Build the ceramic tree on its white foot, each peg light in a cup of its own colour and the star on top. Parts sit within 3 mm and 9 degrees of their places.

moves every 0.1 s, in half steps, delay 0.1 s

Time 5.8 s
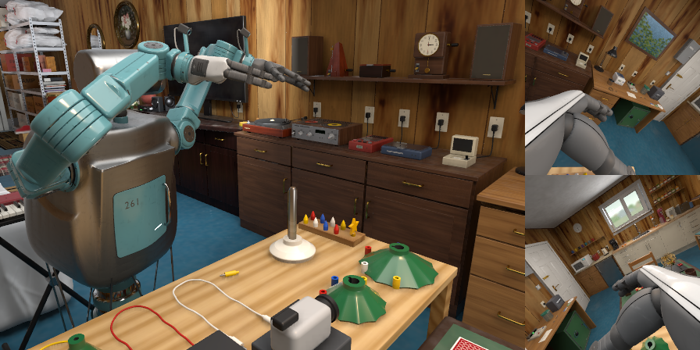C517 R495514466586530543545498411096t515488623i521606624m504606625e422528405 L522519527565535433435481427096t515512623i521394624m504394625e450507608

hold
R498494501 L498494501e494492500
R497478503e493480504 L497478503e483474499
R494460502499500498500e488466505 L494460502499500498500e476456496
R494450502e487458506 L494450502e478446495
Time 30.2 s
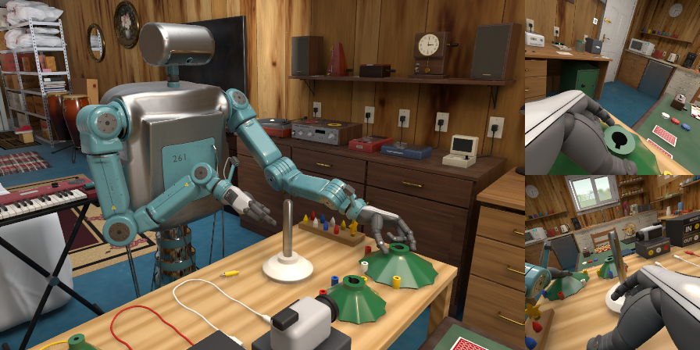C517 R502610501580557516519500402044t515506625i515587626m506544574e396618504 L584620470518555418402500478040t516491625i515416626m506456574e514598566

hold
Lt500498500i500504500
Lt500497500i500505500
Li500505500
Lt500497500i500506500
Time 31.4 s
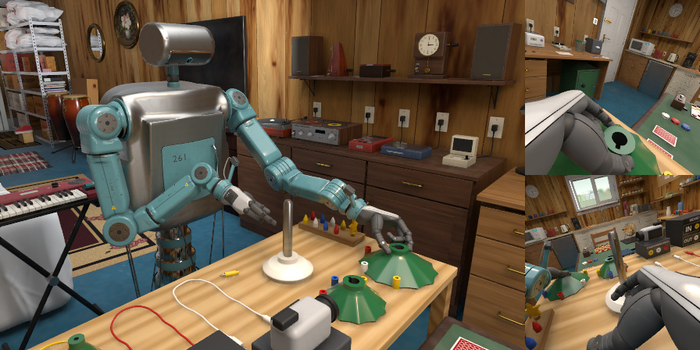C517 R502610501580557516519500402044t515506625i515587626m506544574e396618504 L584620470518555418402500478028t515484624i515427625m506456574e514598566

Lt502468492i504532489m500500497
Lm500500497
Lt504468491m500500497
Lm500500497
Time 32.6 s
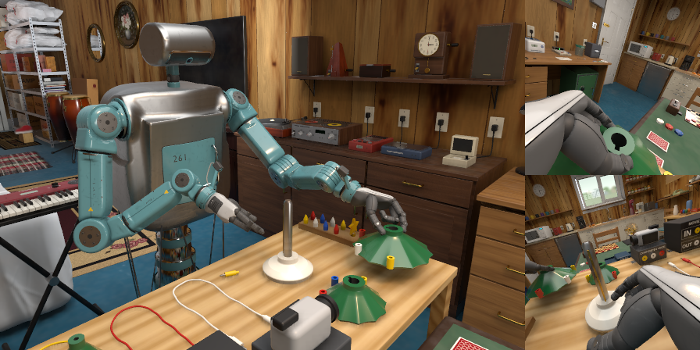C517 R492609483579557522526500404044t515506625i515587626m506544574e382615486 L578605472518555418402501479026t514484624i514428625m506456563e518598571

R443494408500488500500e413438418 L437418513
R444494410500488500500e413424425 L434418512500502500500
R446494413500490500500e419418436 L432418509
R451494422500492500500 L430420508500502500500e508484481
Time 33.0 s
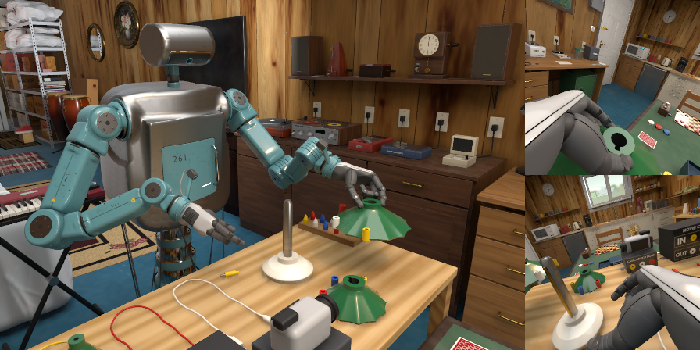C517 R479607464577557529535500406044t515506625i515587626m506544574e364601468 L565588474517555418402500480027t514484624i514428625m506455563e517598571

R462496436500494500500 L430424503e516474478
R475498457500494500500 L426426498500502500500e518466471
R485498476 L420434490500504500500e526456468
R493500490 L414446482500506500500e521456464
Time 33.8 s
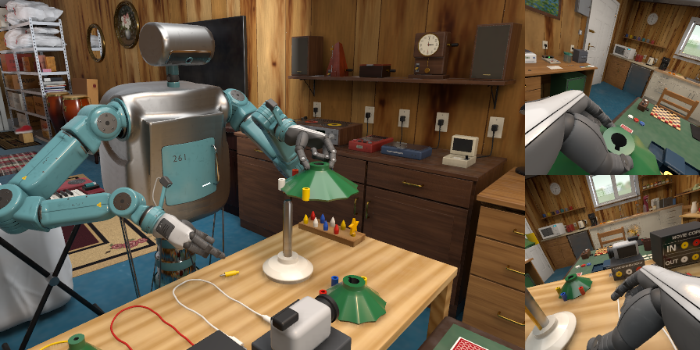C517 R470606449575557533541500409044t515506625i515587626m506544574e351585459 L531564472507555417400501492027t514484624i514428625m506455563e522587561

L446508495500534500500e499514516
L454510495500532500500e491522514
L465514497500524500500
L479516499500514500500
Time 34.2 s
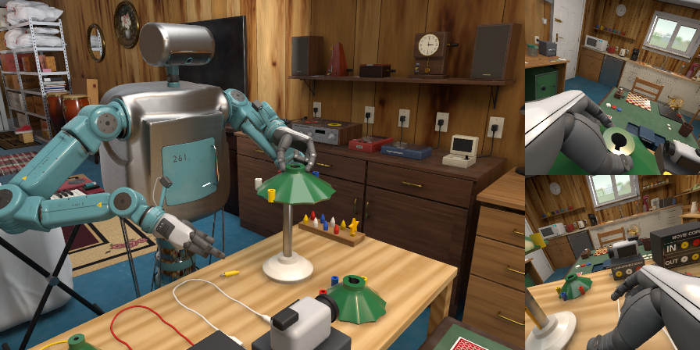C517 R470606449575557533541500409044t515506625i515587626m506544574e351585459 L518566470486555418401500517027t514484624i514428625m506455563e523589564

L490514500500508500500
hold
hold
hold
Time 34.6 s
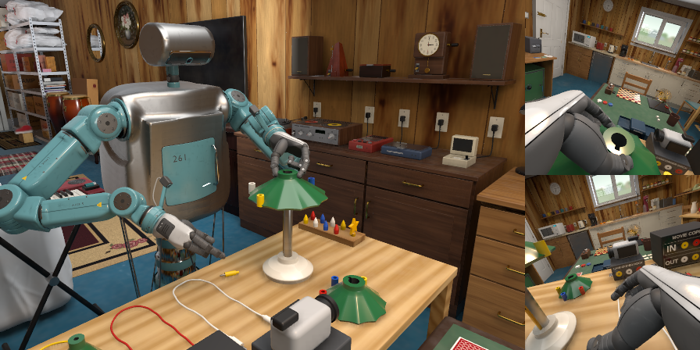C517 R470606449575557533541500409044t515506625i515587626m506544574e351585459 L514569470480555419403501524027t514484624i514428625m506455563e522591566

L502506499
L503516498
L503522498
L500524500
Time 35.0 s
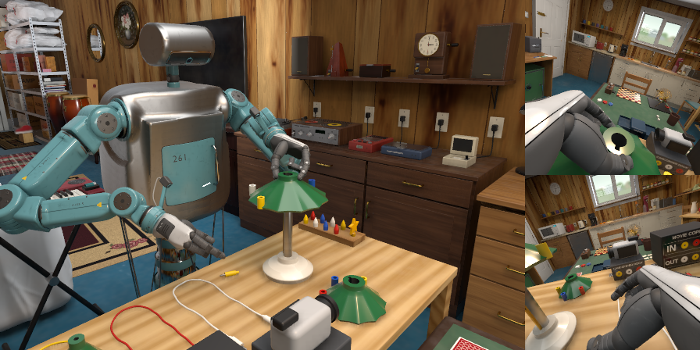C517 R470606449575557533541500409044t515506625i515587626m506544574e351585459 L514570469480555419403500524027t514484624i514428625m506455563e522592566

L498524501
L498526501
L500532500
L500544500t503468492e495516524
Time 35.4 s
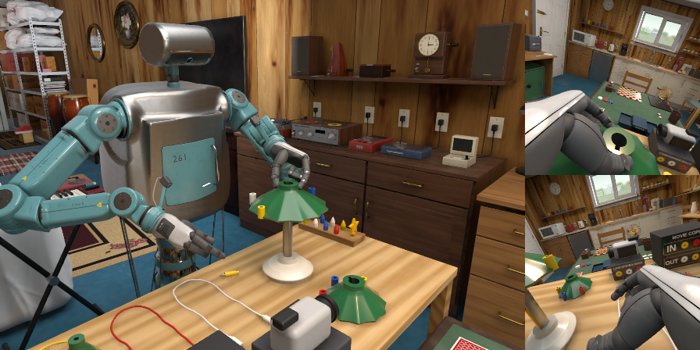C517 R470606449575557533541500409044t515506625i515587626m506544574e351585459 L515576469480555419403501524027t515484624i514428625m506455563e520595569

L500554500e493518528
L500562503e489522531
L498564501e485524529
L500564500e485522526
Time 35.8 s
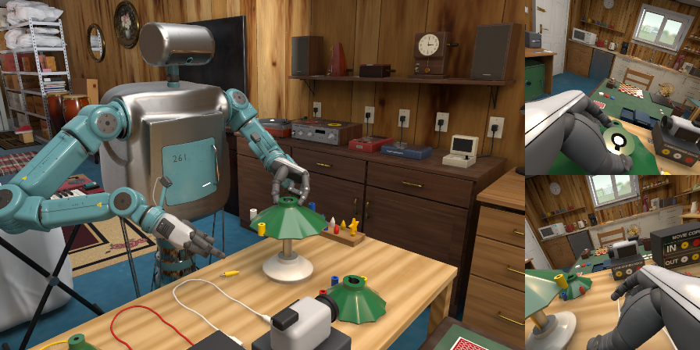C517 R470606449575557533541500409044t515506625i515587626m506544574e351585459 L515586469480555419403501524027t514484624i514428625m506455563e518599575

L501562502e485520526
L500560503e485518524
L498550501e486514518
L500538500e490510513
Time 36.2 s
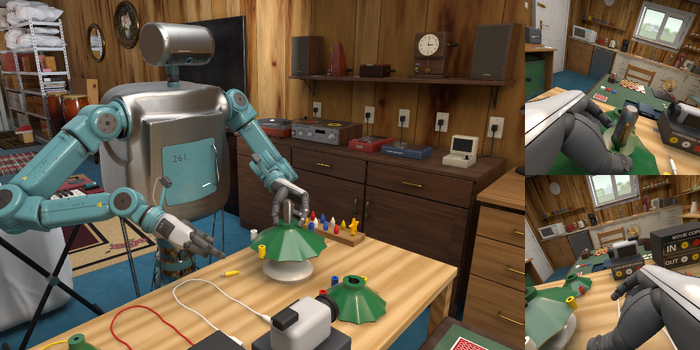C517 R470606449575557533541500409044t515506625i515587626m506544574e351585459 L515602469480555419403501524027t514484624i514428625m506455563e515603581

L500522500e493506508
L500514503e496504505
Le500500503
hold
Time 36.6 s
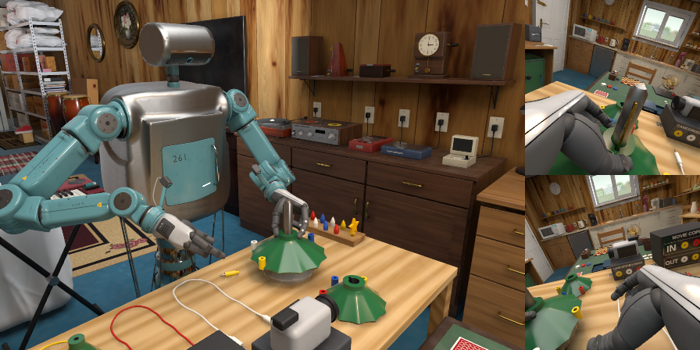C517 R470606449575557533541500409044t515506625i515587626m506544574e351585459 L515608469480555419403501524027t514484624i514428625m506455563e513605583

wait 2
L500502500t502483497i503517496
Lt500499500i500500501
Lt500501500i500499500
Lt500501500i500499500
Lt500502500i500499500
Lt500502500i500498500
Lt500506499i500491499m500501504
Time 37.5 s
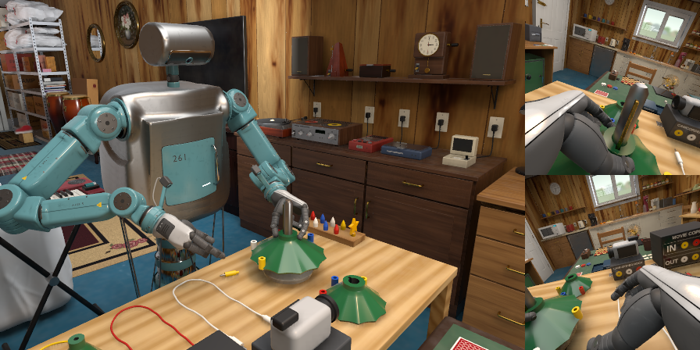C517 R470606449575557533541500409044t515506625i515587626m506544574e351585459 L515608469480555419403501524032t515487624i514425626m506455563e513605583

Lt500507500i500489500m500502507
Lt501504500i501492500m500501509
hold
Lm500499504
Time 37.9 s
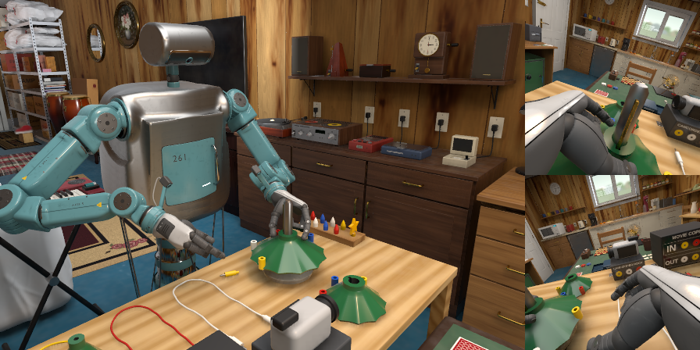C517 R470606449575557533541500409044t515506625i515587626m506544574e351585459 L515608469480555419403501524042t515493624i515415626m506457571e513605583

Lt500499500m500499502
L501496504m500500502
L504490515
L509480531
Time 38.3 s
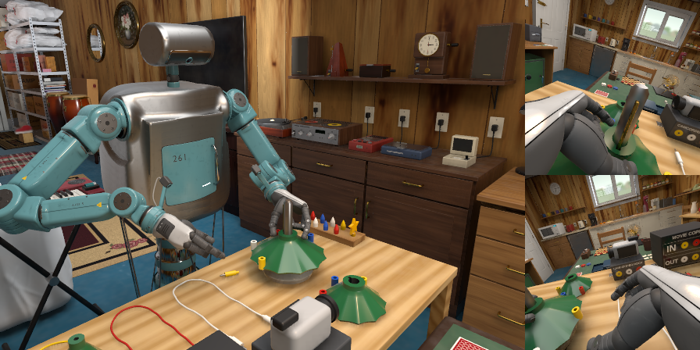C517 R470606449575557533541500409044t515506625i515587626m506544574e351585459 L515608470480555419403501524041t515492624i515415626m506457574e513605583

L511472544
L511470544
L508478534
L506486521
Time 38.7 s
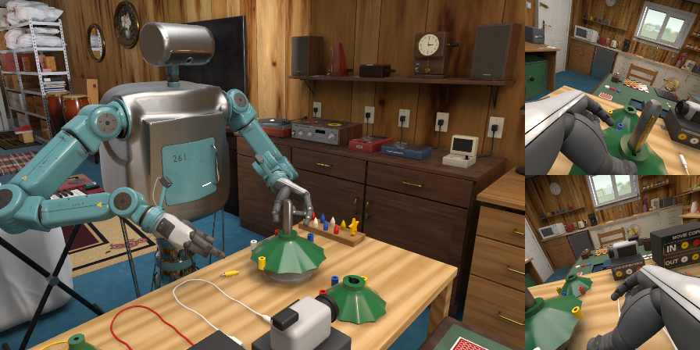C517 R470606449575557533541500409044t515506625i515587626m506544574e351585459 L517602478480555419403501524041t515492624i515415626m506457574e516604589

hold
hold
hold
L504502512t500495500i500505500e509494516
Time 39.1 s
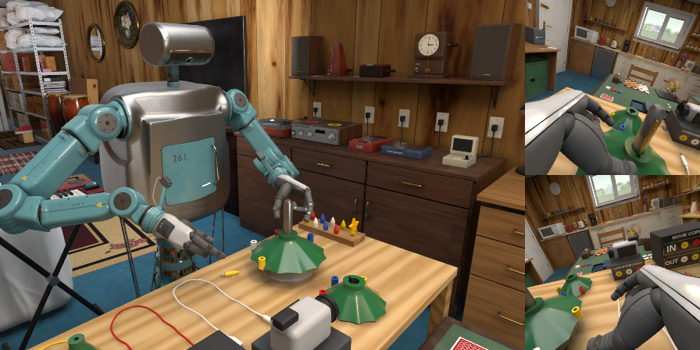C517 R470606449575557533541500409044t515506625i515587626m506544574e351585459 L517601480480555419403500524041t515492624i515415626m506457574e517603592

L510506530t500489500i500511500
L516512551t500488500i500511500
L522518566501500502500t500490500i500512500
L528520579t500491500i500506500
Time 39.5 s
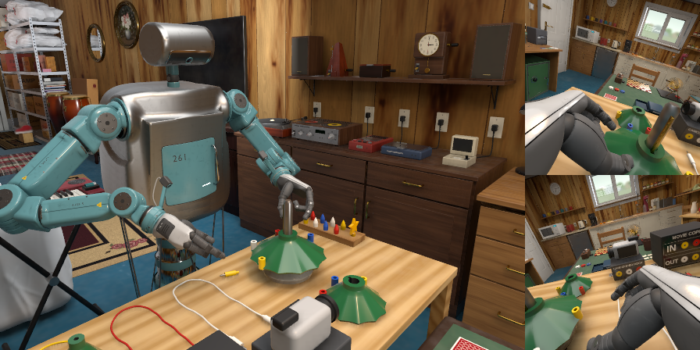C517 R470606449575557533541500409044t515506625i515587626m506544574e351585459 L520603488480555419403500524026t515482624i515425626m506457574e519602599

L529522588502498499500t500492500i500506500e513466603
L529522591t500499500i500505499
L532522591t501490497i502516496m500500498
L532524591t500498500i500502500m500499500
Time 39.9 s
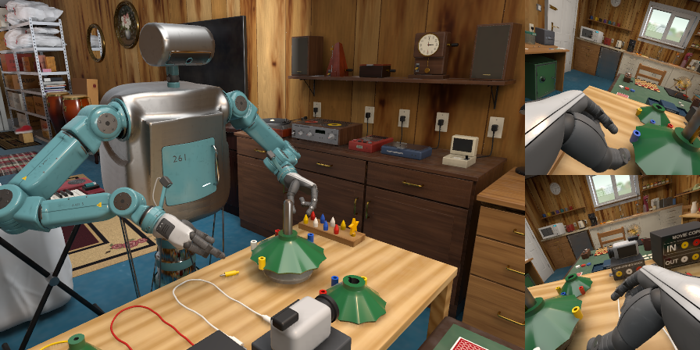C517 R470606449575557533541500409044t515506625i515587626m506544574e351585459 L526608507481556419403500523015t515475624i515433625m506457574e521595620

L530524593503498500500t501492498i501506498m500500499
L530524593t500503502i499494502m500500501e500412586
L530522590t499502501
L529522581
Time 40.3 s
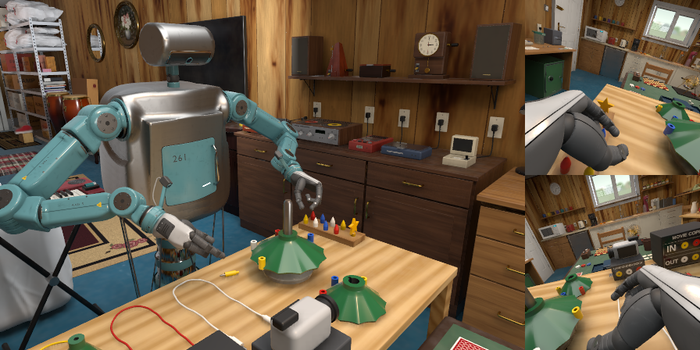C517 R470606449575557533541500409044t515506625i515587626m506544574e351585459 L533613527481556420403500523009t516470624i516437625m506457574e520579641

L526520573e501416542
L522518566503498500500t500501500e508420527
L517516555e500442520
L513514548e478476527
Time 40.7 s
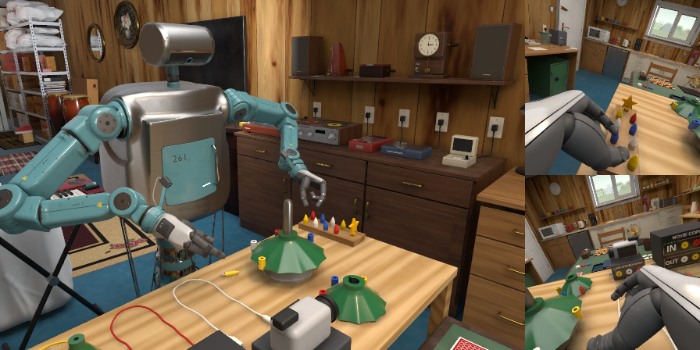C517 R470606449575557533541500409044t515506625i515587626m506544574e351585459 L538617542482557420403500522012t515472624i515434626m506457574e521561651

L511512542
L511510534
L509504521
hold
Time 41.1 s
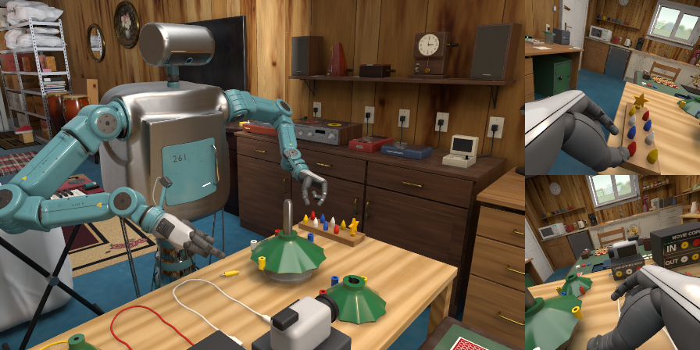C517 R470606449575557533541500409044t515506625i515587626m506544574e351585459 L541619550482557420402500522012t515473624i515434626m506457574e515558656

hold
L499502498
L498506491
L498512481e509520488
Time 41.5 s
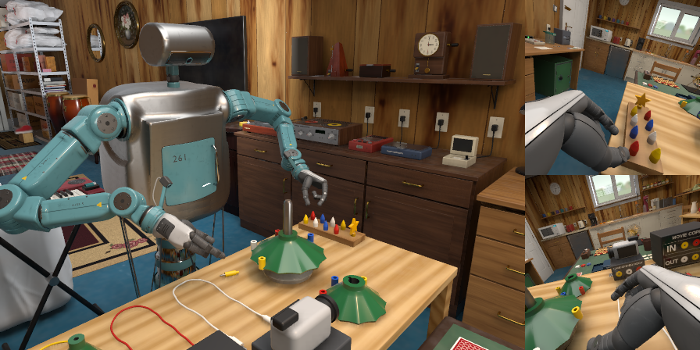C517 R470606449575557533541500409044t515506625i515587626m506544574e351585459 L541619551482557420402500522012t515473624i515434626m506457574e514559657

L497520472e508534484
L494524469e504544482
L495522471e500544483
L495518474e499538486
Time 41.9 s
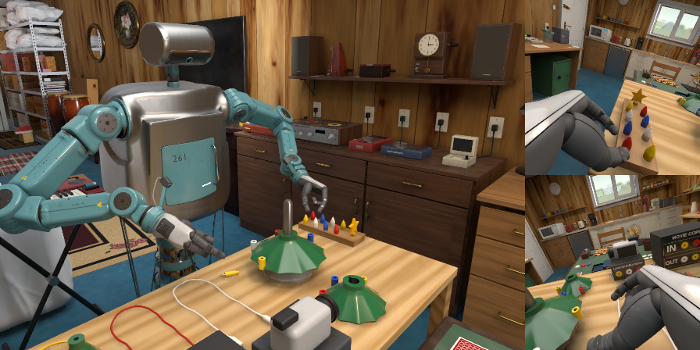C517 R470606449575557533541500409044t515506625i515587626m506544574e351585459 L540623545482557420402500522012t515473624i515434626m506457574e515565654

L494514479
L495510486
L498504494
hold
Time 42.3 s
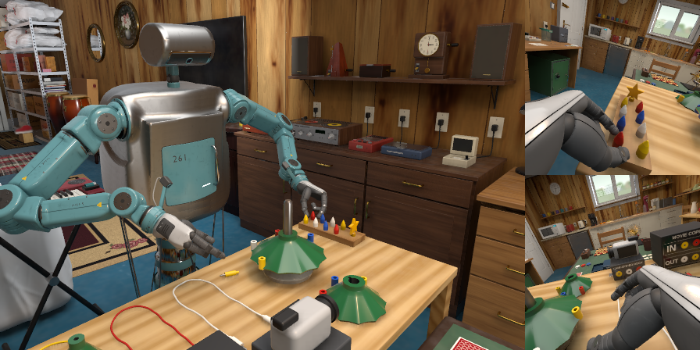C517 R470606449575557533541500409044t515506625i515587626m506544574e351585459 L539626541482557420402500522012t515473624i515434626m506457574e515572651

hold
Lt500497500i500503500
Lt500495500i500506500
Lt500495500
Lt500495500i500506500
Lt500495500i501506500
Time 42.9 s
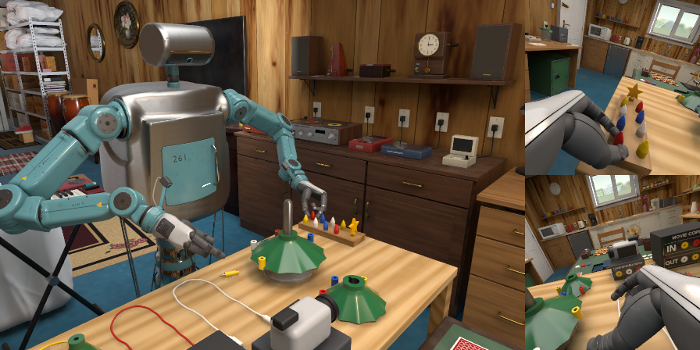C517 R470606449575557533541500409044t515506625i515587626m506544574e351585459 L539626541482557420402500522006t515469624i516439626m506457574e515572651

Lt500498499i500503499
Lt500493498i501508497m500500498
Lt501488496i502512495m500500497
L500498500t501487495i502513495m500500497
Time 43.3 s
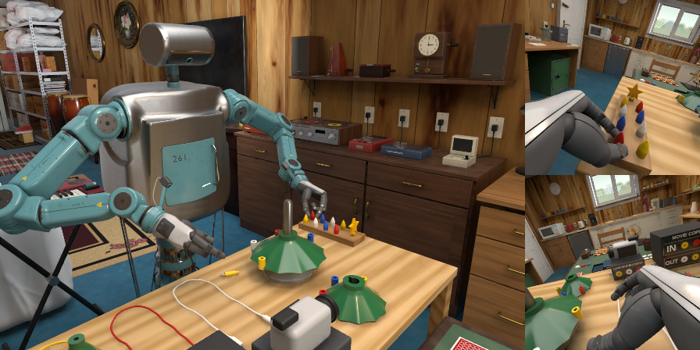C517 R470606449575557533541500409044t515506625i515587626m506544574e351585459 L539626541482557420402500522004t515468625i516441626m506457574e515572651

L499486498t501486496m500500497
L499472498m500500497
L497458492500502500500m500500497
L494448479t502486496m500500497
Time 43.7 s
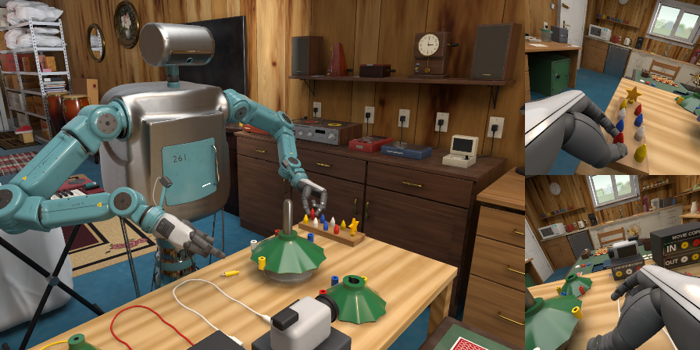C517 R470606449575557533541500409044t515506625i515587626m506544574e351585459 L539623541482557420402500522003t515467624i516442625m506456570e516570651

L493448450500504500500e525504476
L487452427500506500500m500500497e521540459
L478458414500510500500
L469462413500510500500
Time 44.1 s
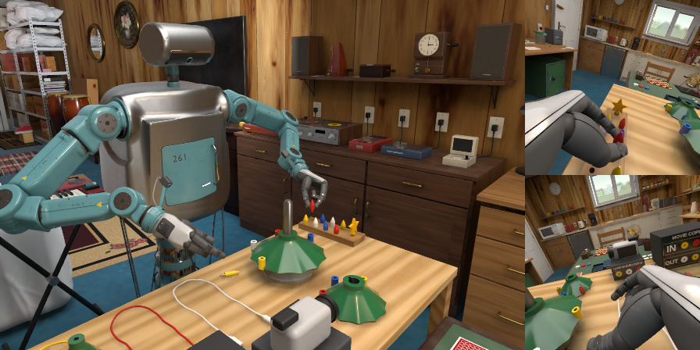C517 R470606449575557533541500409044t515506625i515587626m506544574e351585459 L537612531480557421403500525003t515467624i516442625m506456567e522570646

L460466415500510500500m500500497
L450472417500510500500
L442478421499510498500
L439484426499508498500e499558413
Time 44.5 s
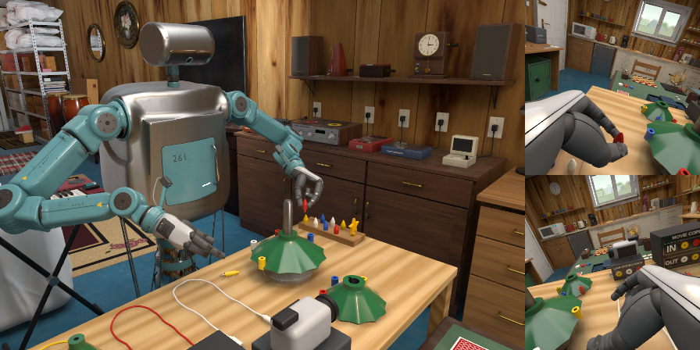C517 R470606449575557533540500409044t515506625i515587626m506544574e351585459 L528605513474558423405499532003t515467624i516442625m507456564e525585630

L436488428500508500500e495550411
L436490433498508501500e488546414
L445504444500506500500e481538432
L460518460500506500500
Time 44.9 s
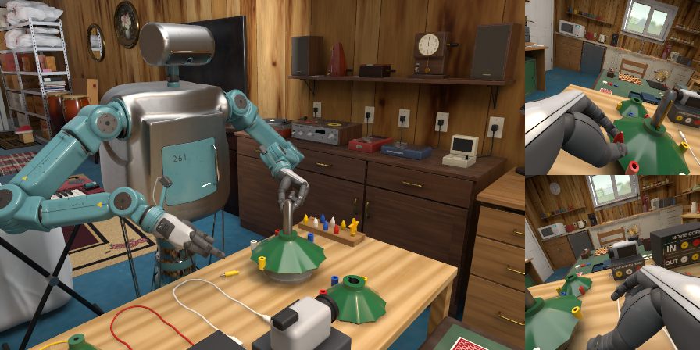C517 R470606449575557533541500409044t515506625i515587626m506544574e351585459 L514602497469557424407500538003t515467624i516442625m507456563e523597611

L479524479
L492526493
L497518500
hold
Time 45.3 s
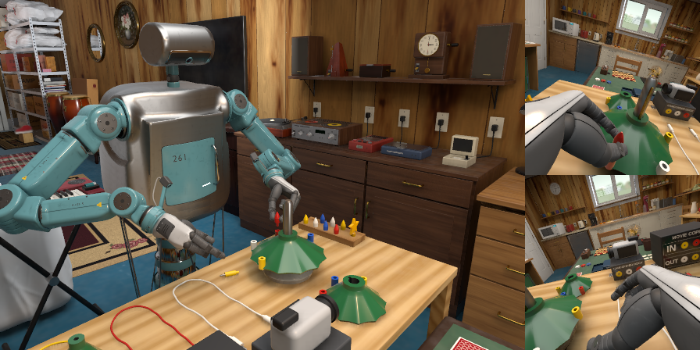C517 R470606449575557533541500409044t515506625i515587626m506544574e351585459 L509607492467557425408500540003t515467624i516442625m507456563e520601606

hold
hold
L503500500501500502500
L504502499502500506500
L505504496503500508500
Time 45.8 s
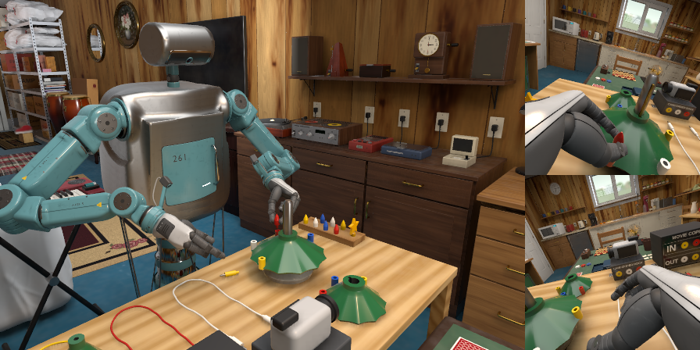C517 R470606449575557533541500409044t515506625i515587626m506544574e351585459 L508608492467557425408499540003t515467624i516442625m507456563e519601606

L503508498
L502510499
L500510500
L500510500
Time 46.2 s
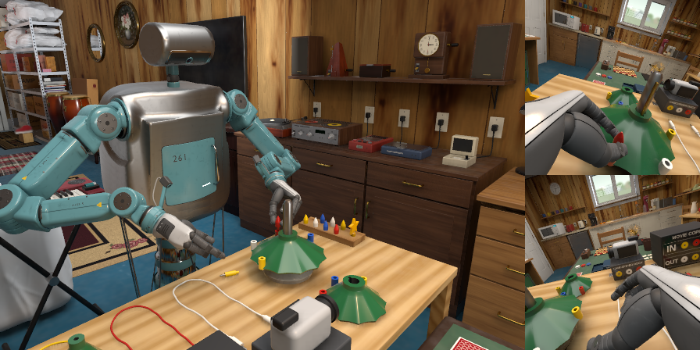C517 R470606449575557533541500409044t515506625i515587626m506544574e351585459 L509609491465557426409496540003t515467624i516442625m507456563e520601606

L500510500
L500510500
L500510500
L499508498
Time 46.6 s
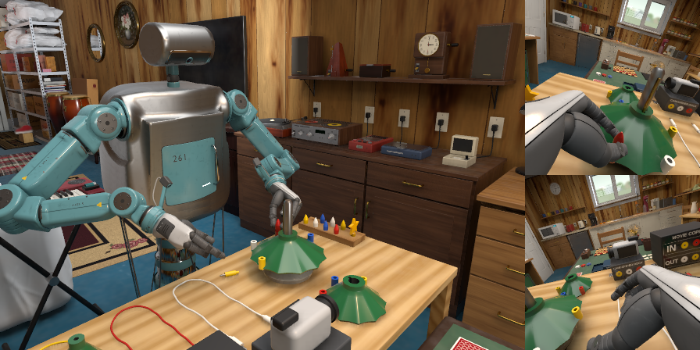C517 R470606449575557533541500409044t515506625i515587626m506544574e351585459 L509611491465557426409496540003t515467624i516442625m507456563e519601606

hold
L500500500
hold
hold
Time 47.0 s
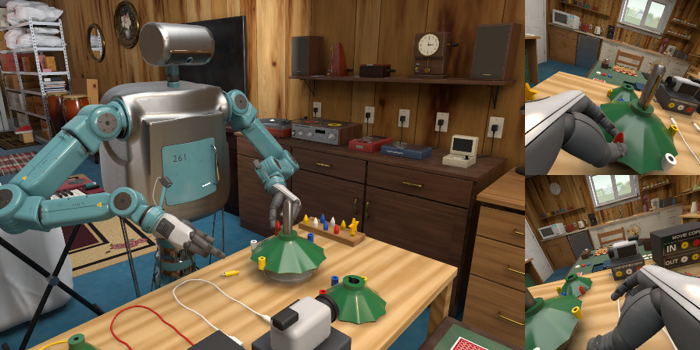C517 R470606449575557533541500409044t515506625i515587626m506544574e351585459 L509613491465557426409496540003t515467624i516442625m507456563e518602606

Lt501493498i501506498m500499500
Lt499500500i500501500m500500499
Lt500501500i500499500m500501500
Lt500502500i500499500m500501500
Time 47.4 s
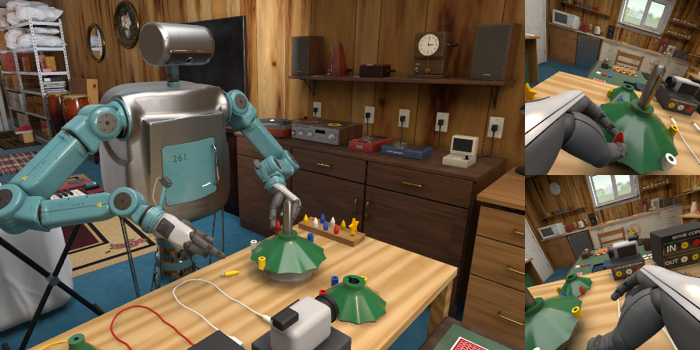C517 R470606449575557533541500409044t515506625i515587626m506544574e351585459 L509612491465557426409496540003t515467624i516441625m507456563e518602606

Lt501502500i500498500
Lt501502500i500497500
Lt500504500i499494500m500501503
Lt500503500m500500507
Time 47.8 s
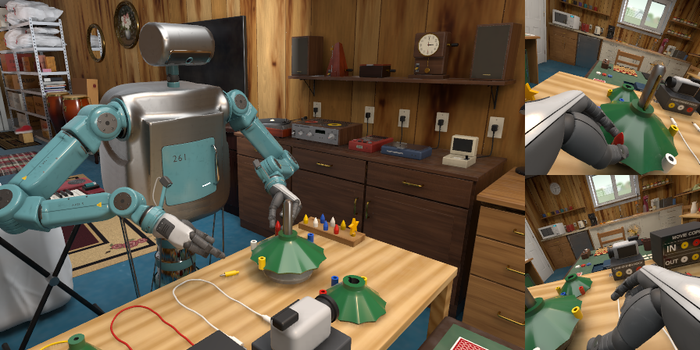C517 R470606449575557533541500409044t515506625i515587626m506544574e351585459 L509612491465557426409496540007t515470625i516439626m507456563e518602606

Lm500500505
Li500499500m500500503
L502496506m499499504
L506488515
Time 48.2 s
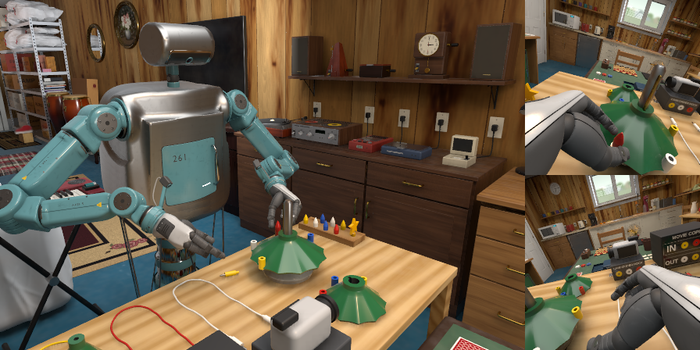C517 R470606449575557533541500409044t515506625i515587626m506544574e351585459 L509612491465557426409496540012t515473625i515433626m507457568e518602606

L515480529m500499504
L524474542500498500500e523470543
L536480558500494500500m500500502e523460563
L552492571499490498500e516452581
